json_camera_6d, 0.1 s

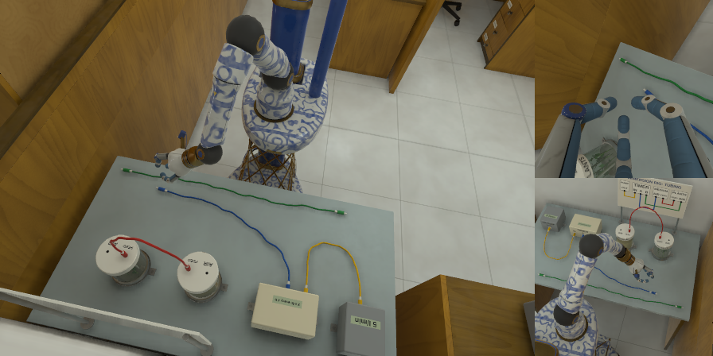R -353 -33 1075, -74 17 65, 61 57 55, 25, tips 0 -20 146, 18 10 147, -18 10 147. Base. Camera 1102, 7 -52 -85
{"arm": {"position": [-0.353, -0.033, 1.075], "rotation": [0.273, -0.807, 0.523, 0.610, 0.566, 0.555], "gripper": 0.025, "thumb": [0.000, -0.020, 0.146], "index": [0.018, 0.010, 0.147], "middle": [-0.018, 0.010, 0.147]}, "base": [0.000, 0.000, 0.000]}

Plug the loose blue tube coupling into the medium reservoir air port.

{"arm": {"position": [-0.353, -0.030, 1.080], "rotation": [0.275, -0.806, 0.524, 0.610, 0.567, 0.554], "gripper": 0.026, "thumb": [0.000, -0.020, 0.146], "index": [0.018, 0.010, 0.147], "middle": [-0.018, 0.010, 0.147]}, "base": [0.000, 0.000, 0.000]}
